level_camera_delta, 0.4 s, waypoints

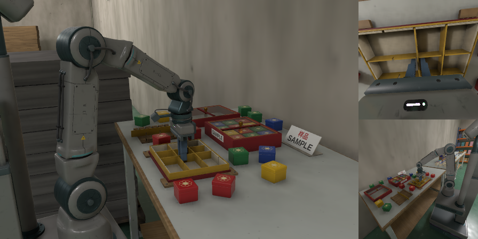R -2 424 1051, 0 100 1, -31 -1 95, 13. Base. Camera 453, -1 27 96, 100 3 0

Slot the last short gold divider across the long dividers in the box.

R500489500500500500500
